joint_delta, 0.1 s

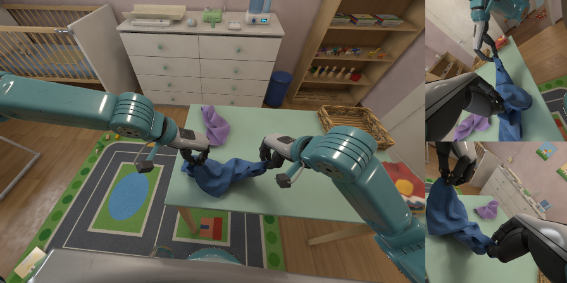R joints 31 32 -35 140 28 -101 36, 390 -132 966, 1 0 -100, 93 35 1, 3, tips 17 40 123, 21 58 125, 4 56 124. L joints 101 46 -110 129 67 -40 25, 376 73 967, 0 0 -100, -39 92 0, 0, tips 15 -39 125, 22 -53 126, 5 -50 125. Torso joints 327. Base. Camera 136 6 1375, 61 5 -79, 9 -100 0

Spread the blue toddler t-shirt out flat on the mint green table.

R503510519511526489498497t501513495i499489496m500496498 L505494509501501489519500t502478492i498514494m500507496
